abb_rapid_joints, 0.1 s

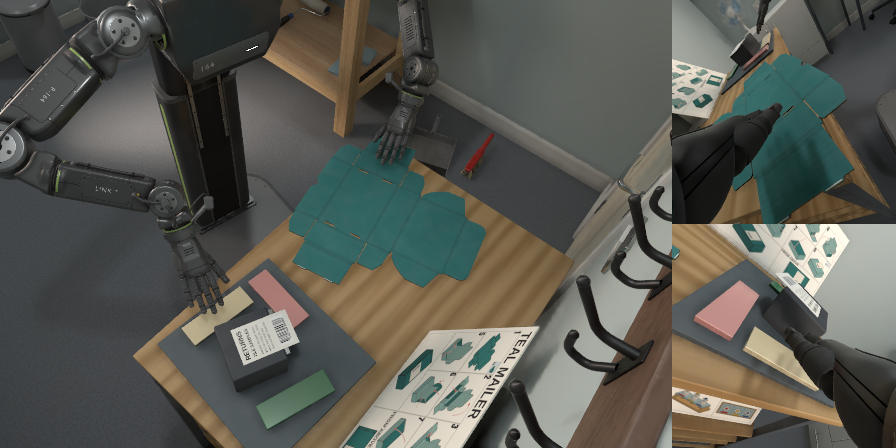R joints 39 73 -70 124 19 -60 79, 450 -299 860, 7 -1 -100, 98 -17 7, 26, tips 49 86 63, 22 119 82, 4 129 86, -15 122 82, -33 103 73. L joints 20 84 -51 112 104 -37 -55, 376 315 847, 0 1 -100, -45 89 1, 25, tips 47 -87 62, 23 -121 81, 4 -129 86, -15 -122 82, -33 -101 74. Torso joints 747. Base. Camera 996 -455 1868, -40 39 -83, 62 78 7
T_ROB_R: MoveAbsJ [38.9,73.0,-70.0,123.8,19.4,-59.9,79.5], vmax, fine, tool0;
T_ROB_R: g_MoveTo 25.9;
T_ROB_R: Set_thumb [48.7,85.8,62.9];
T_ROB_R: Set_index [22.4,119.3,82.0];
T_ROB_R: Set_middle [3.7,129.3,85.6];
T_ROB_R: Set_ring [-14.9,122.0,82.0];
T_ROB_R: Set_little [-33.2,102.6,72.7];
T_ROB_L: MoveAbsJ [19.9,83.7,-51.2,112.4,103.7,-36.6,-54.6], vmax, fine, tool0;
T_ROB_L: g_MoveTo 24.8;
T_ROB_L: Set_thumb [46.8,-87.3,62.2];
T_ROB_L: Set_index [22.9,-120.5,81.4];
T_ROB_L: Set_middle [4.0,-128.8,85.6];
T_ROB_L: Set_ring [-15.1,-122.0,81.6];
T_ROB_L: Set_little [-33.0,-101.2,74.3];
Set_torso [747.5];
Set_base [0.0,0.0,0.0];

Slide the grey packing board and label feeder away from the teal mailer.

T_ROB_R: MoveAbsJ [40.0,69.4,-69.8,118.1,20.6,-58.2,76.9], vmax, fine, tool0;
T_ROB_R: g_MoveTo 25.1;
T_ROB_R: Set_thumb [46.4,87.0,62.6];
T_ROB_R: Set_index [22.4,120.0,81.3];
T_ROB_R: Set_middle [3.7,130.2,84.2];
T_ROB_R: Set_ring [-14.9,122.9,80.5];
T_ROB_R: Set_little [-33.3,102.8,72.7];
T_ROB_L: MoveAbsJ [19.9,83.7,-51.2,112.3,103.6,-36.6,-54.6], vmax, fine, tool0;
T_ROB_L: Set_thumb [46.4,-86.8,62.9];
T_ROB_L: Set_middle [3.8,-128.8,85.3];
T_ROB_L: Set_ring [-15.1,-122.4,81.5];
T_ROB_L: Set_little [-33.9,-102.9,71.6];
Set_base [-0.1,-0.1,0.0];
